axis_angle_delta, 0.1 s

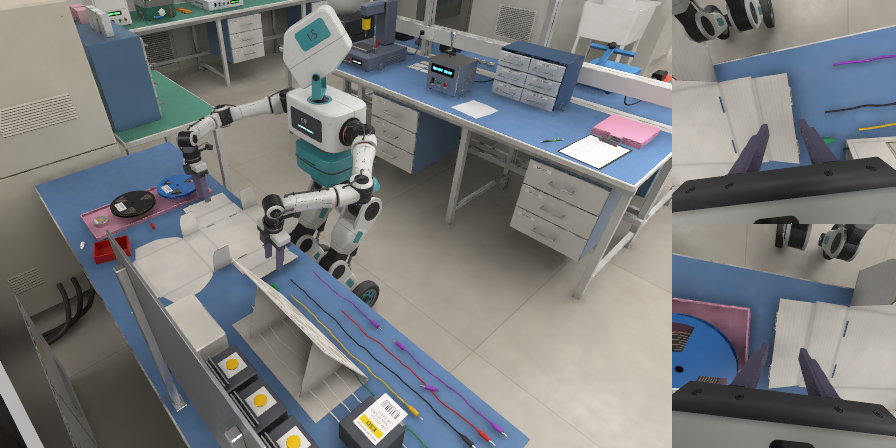R 557 -190 848, 0 14 -99, 0 99 14, 56. L 558 332 848, 0 -14 -99, 0 99 -14, 56. Base. Camera 1126 1333 1909, -51 -60 -62, -76 65 0

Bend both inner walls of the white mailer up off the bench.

right position: 0.0 0.4 -1.9; rotation: 0.99 -0.12 0.01 0.7
left position: 0.1 -0.1 -1.9; rotation: -0.91 0.42 0.00 0.6
base: 0.0 0.0 0.0
